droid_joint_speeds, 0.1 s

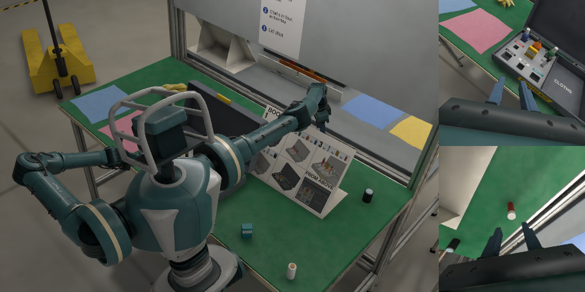R joints 49 107 -83 45 -71 70 -116, 81 -844 950, -12 -19 -97, 81 -58 1, 42. L joints 102 10 -117 102 -129 25 -116, 450 -145 948, 33 -67 -67, -87 -48 5, 30. Torso joints 391. Base. Camera -687 476 2094, 56 -52 -65, -68 -74 1

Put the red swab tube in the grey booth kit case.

[0.07, -0.14, -0.30, -0.12, 0.19, -0.17, -0.06, 0.66, 0.00, 0.00, 0.00, 0.00, 0.00, 0.00, 0.00, 0.73, 0.000, 0.000, 0.000, 0.00]
